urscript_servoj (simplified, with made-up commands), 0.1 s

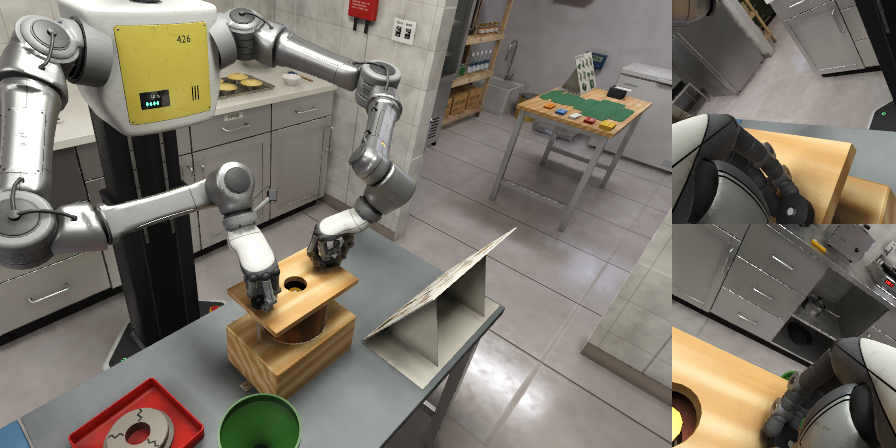R joints 49 38 -71 117 21 -95 97, 599 -91 254, 1 1 -100, 97 -24 0, 14, tips 16 36 133, 26 59 134, 9 74 137, -11 47 60. L joints 72 42 -77 85 120 -68 -82, 604 97 252, 0 -2 -100, 61 79 -2, 21, tips 16 -33 133, 25 -73 136, 6 -68 135, -12 -47 60. Torso joints 887. Base. Camera 1096 -489 865, -53 64 -56, 72 68 10
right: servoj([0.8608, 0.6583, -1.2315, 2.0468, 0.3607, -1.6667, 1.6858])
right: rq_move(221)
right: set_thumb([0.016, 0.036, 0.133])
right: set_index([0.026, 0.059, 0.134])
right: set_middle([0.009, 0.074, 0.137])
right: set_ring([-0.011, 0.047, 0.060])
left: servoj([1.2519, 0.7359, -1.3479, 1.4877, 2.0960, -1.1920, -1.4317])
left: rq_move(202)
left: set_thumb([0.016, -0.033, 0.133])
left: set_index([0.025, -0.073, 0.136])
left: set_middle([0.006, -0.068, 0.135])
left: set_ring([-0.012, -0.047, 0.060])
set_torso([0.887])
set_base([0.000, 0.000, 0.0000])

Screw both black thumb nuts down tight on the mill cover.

right: servoj([0.8539, 0.6683, -1.2273, 2.0513, 0.3624, -1.6822, 1.6923])
right: rq_move(254)
right: set_thumb([0.019, 0.067, 0.120])
right: set_index([0.023, 0.049, 0.129])
right: set_middle([0.006, 0.048, 0.127])
right: set_ring([-0.011, 0.046, 0.060])
left: servoj([1.2552, 0.7362, -1.3527, 1.4934, 2.0910, -1.1953, -1.4289])
left: rq_move(239)
left: set_thumb([0.015, -0.064, 0.120])
left: set_index([0.022, -0.050, 0.128])
left: set_middle([0.006, -0.056, 0.131])
left: set_ring([-0.011, -0.046, 0.060])
set_base([0.000, 0.000, 0.0004])
